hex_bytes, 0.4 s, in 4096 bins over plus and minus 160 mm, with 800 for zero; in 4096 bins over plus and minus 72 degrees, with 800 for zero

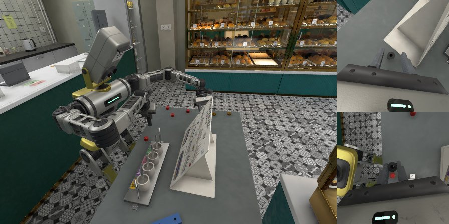R -146 538 833, 3 88 48, 100 0 -7, 23. L 203 577 870, 15 80 -58, -97 0 -24, 46. Base. Camera 1529, -3 52 85, 100 6 0

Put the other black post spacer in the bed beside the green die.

49782A4C37E97FD83CEB080080080080080080094F800800800
